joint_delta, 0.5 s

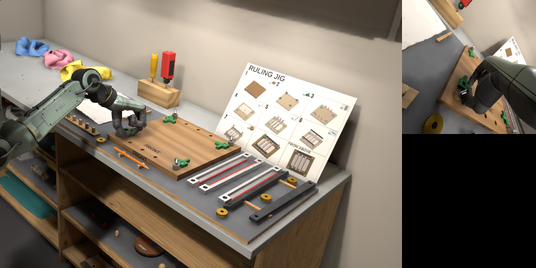R joints -7 -8 124 -20 -72 6, 540 -11 795, 14 -24 -96, 98 -7 16, 1, tips 23 40 129, 25 66 131, 8 54 76, -13 52 67. Torso joints 577. Base. Camera -309 -936 1406, 72 55 -42, 64 -76 12

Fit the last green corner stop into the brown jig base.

R500506515506480491503t500498500i500502500m500500500r500499501 B500500500
